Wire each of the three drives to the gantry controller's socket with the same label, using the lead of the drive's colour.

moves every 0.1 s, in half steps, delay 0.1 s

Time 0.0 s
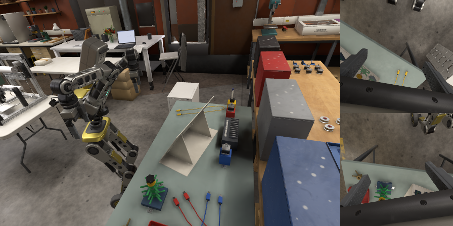C535 R388623409500600500496500600110e412581476 L434631519500600500495500600110e420595587

hold
R500494500 L500494500
R500482500e500482500 L500482500e500482500
R500466500e500464500 L500466500e500464500
R500454500e500456500 L500454500e500456500
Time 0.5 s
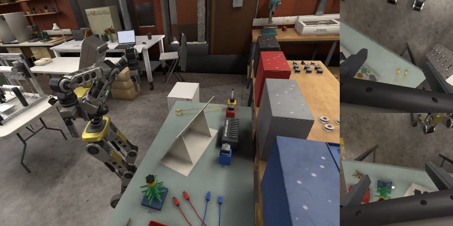C535 R388619409500600500496500600110e412579476 L435628519500600500495500600110e420594587

R500450500e498456500 L500450500e498456498
R500454500e498458498 L500452500e498456498
R500460500e500460500 L500460500e500460500
R500464500e502460500 L500464500e502462500
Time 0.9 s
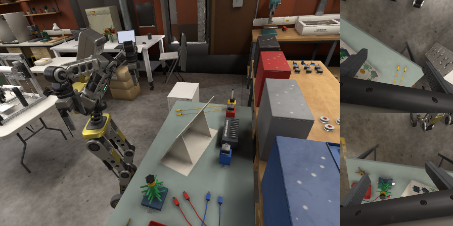C535 R388609409500600500496500600110e412570476 L435617519500600500495500600110e420584587

R500472500e504462501 L500472500e505464503
Le503480504
R500498500
hold
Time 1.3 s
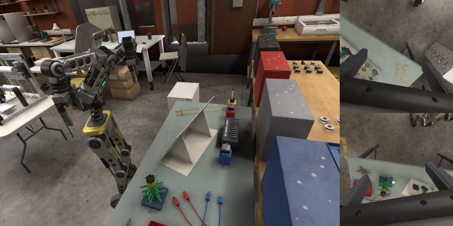C535 R388605409500600500496500600110e412562476 L434613519500600500495500600110e420577587

hold
hold
R492514489495498509500
R484530476491498520496
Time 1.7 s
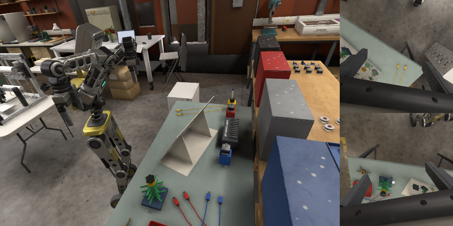C535 R388605409499600500495500600110e412563476 L434613519500600500495500600110e420577587

R476544461488496528500
R470552448483492537497
R464558431475484548500e551556489
R461556415468476557497e555570490
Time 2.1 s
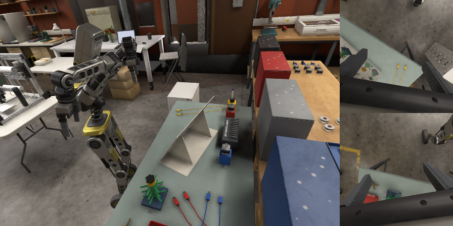C535 R382615399476596488489510599103e420569473 L434613519500600500495500600110e420577587

R466544404464470560500e553578488
R477530398464466558497
R491516398464460556500
R503504398465456554497
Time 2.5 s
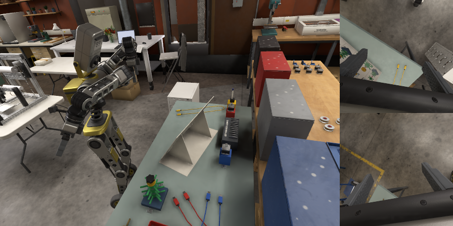C535 R376624378445571456459523588097e431585470 L434613519500600500495500600110e420577587

R519494398465454552500
R534488400465452550497
R551480404465450548500
R566474410465448548497
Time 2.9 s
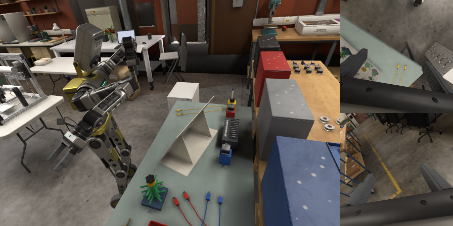C535 R381622356446533423424520562091e436599466 L435613519500600500495500600110e420577587

R581472417464448546500
R592470426464448544497e503532465
R604466438464446544500e503542463
R614466449464444542500
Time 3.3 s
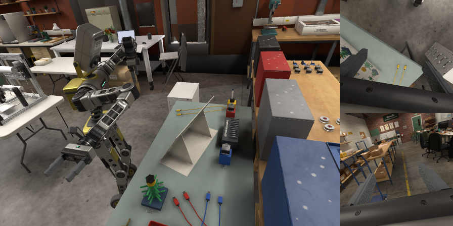C535 R398616339475495403403500525085e437607460 L434613519500600500495500600110e420577587

R622466462464446542500
R626466476461446540495
R630466491459446538500
R632466505459446538497e484564458
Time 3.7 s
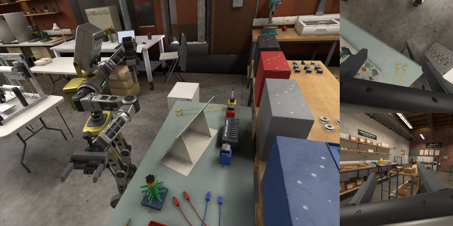C535 R425608332521467408405471489080e437620451 L435613519500600500495500600110e420577587

R633468523457448539500e482552462
R629470538455448537497
R627474550455448537500
R620478563455450535497
